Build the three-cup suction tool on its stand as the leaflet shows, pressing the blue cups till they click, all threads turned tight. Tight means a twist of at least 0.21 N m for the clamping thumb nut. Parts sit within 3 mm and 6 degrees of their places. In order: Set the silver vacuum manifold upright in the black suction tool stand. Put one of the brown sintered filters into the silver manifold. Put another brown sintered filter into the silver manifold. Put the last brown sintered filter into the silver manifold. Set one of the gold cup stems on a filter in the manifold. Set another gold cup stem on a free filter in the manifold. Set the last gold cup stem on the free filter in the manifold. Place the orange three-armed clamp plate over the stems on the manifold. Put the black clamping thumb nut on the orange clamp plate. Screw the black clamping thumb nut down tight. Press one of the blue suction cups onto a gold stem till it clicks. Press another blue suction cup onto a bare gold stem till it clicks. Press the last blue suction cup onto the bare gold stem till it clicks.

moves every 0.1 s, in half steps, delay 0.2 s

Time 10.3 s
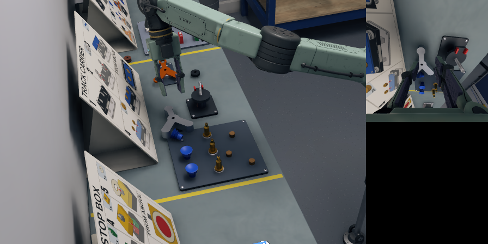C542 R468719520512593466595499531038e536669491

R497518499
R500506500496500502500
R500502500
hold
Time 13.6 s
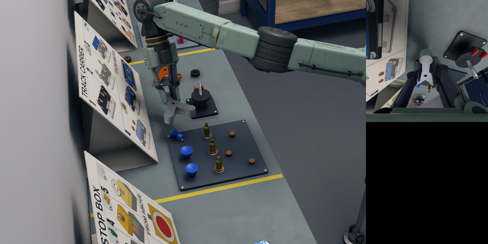C542 R469716514513590459585512552021e536667490

R505468478494468516500
R506470475496466515500
R507472472495466513500
R506474471494468514500
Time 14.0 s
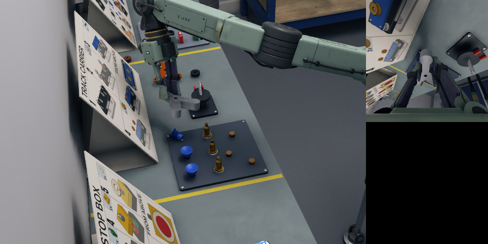C542 R469709509512591459567522570021e539663487

R505476469494468514500
R506478466494466514500
R507480468495468513500
R508482467495468513500
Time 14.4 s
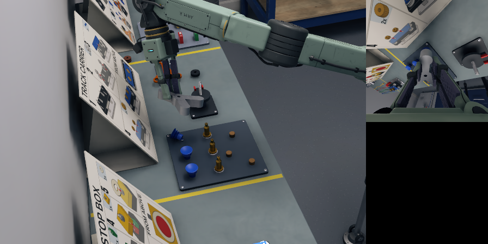C542 R471704502513590459545532584021e541660484

R507484465494466516500
R507486463494466516500
R507486465495468513500
R507486463495468513500
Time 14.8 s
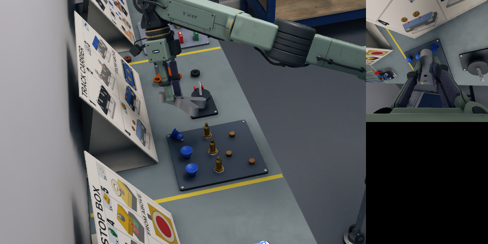C542 R472701495512590459519538590021e544657479

R507490463494468514500
R507492463494466514500
R507492465495468513500
R508492463495468513500
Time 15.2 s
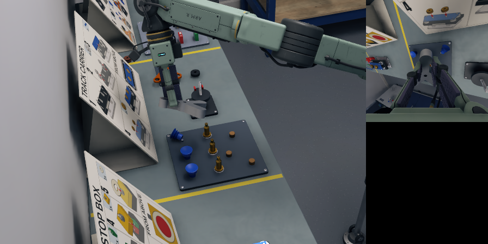C542 R474699487513590459492543590021e547655475

R508492463493468512500
R507494463487468511500
R507494465483470511500
R507496463480470510500
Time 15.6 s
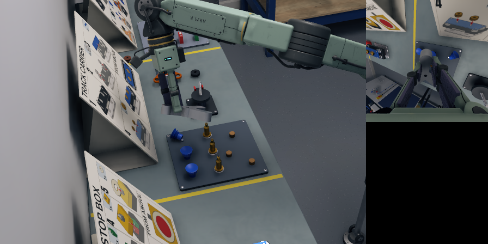C542 R475698478515588456463546581021e550653472

R507496465480470510500
R507498465481472511500
R507498465481472511500
R508498463479472512500e500506491
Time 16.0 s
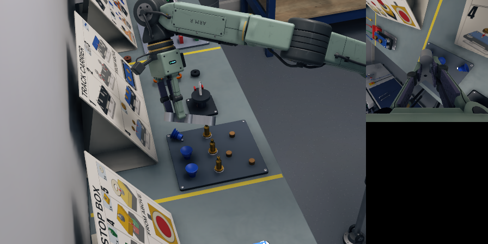C542 R477697470518583447443553563021e551652471

R506500466479474512500e500508491
R507502465480474514500
R507502465480472514500
R507502463480474514500
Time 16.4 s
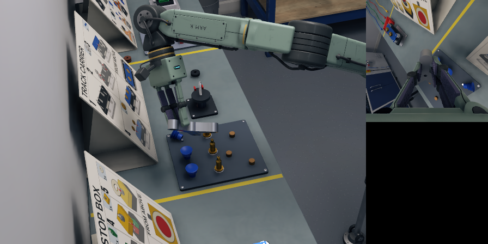C542 R478697463521577440428554544021e551653470

R507504463478476515500
R507504465479476517500
R508504467479476517500
R507506465477476518500
